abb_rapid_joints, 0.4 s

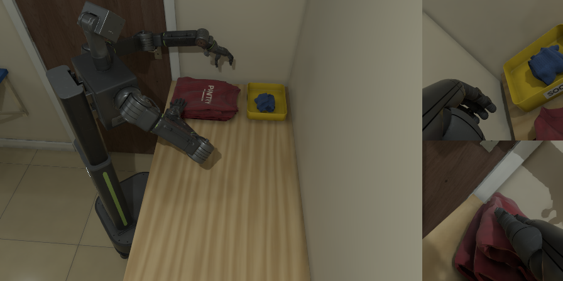R joints 42 39 -95 123 -12 -48 67, 361 22 25, 24 25 -94, 65 68 35, 25, tips 46 87 63, 22 121 81, 4 128 86, -15 123 81, -33 103 73. L joints 74 20 -69 67 56 -57 20, 690 50 197, 9 -4 -99, -89 44 -10, 61, tips 13 -2 104, 18 -76 106, 3 -76 105, -11 -77 103, -23 -78 91. Torso joints 748. Base. Camera -215 -1098 1265, 38 53 -76, 82 -58 1
T_ROB_R: MoveAbsJ [42.4,39.1,-95.3,123.3,-12.4,-47.7,67.3], vmax, fine, tool0;
T_ROB_R: g_MoveTo 24.5;
T_ROB_R: Set_thumb [46.4,87.3,62.7];
T_ROB_R: Set_index [22.3,120.6,81.4];
T_ROB_R: Set_middle [3.5,128.4,86.0];
T_ROB_R: Set_ring [-14.5,122.6,81.3];
T_ROB_R: Set_little [-33.4,102.6,72.6];
T_ROB_L: MoveAbsJ [73.7,19.9,-68.8,67.2,55.8,-56.8,20.2], vmax, fine, tool0;
T_ROB_L: g_MoveTo 61.5;
T_ROB_L: Set_thumb [12.8,-2.0,104.4];
T_ROB_L: Set_index [17.7,-76.0,105.5];
T_ROB_L: Set_middle [3.2,-76.0,105.4];
T_ROB_L: Set_ring [-10.8,-76.5,102.6];
T_ROB_L: Set_little [-22.9,-77.9,90.6];
Set_torso [748.3];
Set_base [0.0,0.0,0.0];

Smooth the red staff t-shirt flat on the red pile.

T_ROB_R: MoveAbsJ [47.0,41.1,-93.9,126.9,-5.4,-48.7,64.8], vmax, fine, tool0;
T_ROB_R: g_MoveTo 24.8;
T_ROB_R: Set_thumb [46.8,88.2,62.1];
T_ROB_R: Set_index [22.2,119.9,81.8];
T_ROB_R: Set_middle [4.1,128.6,85.8];
T_ROB_R: Set_ring [-14.6,123.7,80.4];
T_ROB_R: Set_little [-33.2,101.4,72.9];
T_ROB_L: Set_thumb [12.9,-2.9,104.3];
T_ROB_L: Set_index [17.7,-75.9,105.5];
T_ROB_L: Set_middle [3.2,-75.8,105.3];
T_ROB_L: Set_ring [-10.7,-75.9,102.5];
T_ROB_L: Set_little [-22.8,-78.0,90.8];
